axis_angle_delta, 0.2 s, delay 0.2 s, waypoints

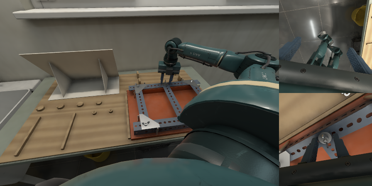R 397 -498 90, 0 0 -100, -74 -68 0, 37. L 278 366 289, 1 0 -100, 62 -78 1, 110. Base. Head -39 43. Camera 94 -52 482, 57 -46 -68, -63 -78 0

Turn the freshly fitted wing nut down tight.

right position: 0.0 0.0 0.1; rotation: 0.00 0.00 1.00 55.2
left position: 0.0 -0.1 0.0; rotation: 0.13 0.11 -0.99 0.9
base: 0.0 0.0 0.0
head: -0.7 0.0
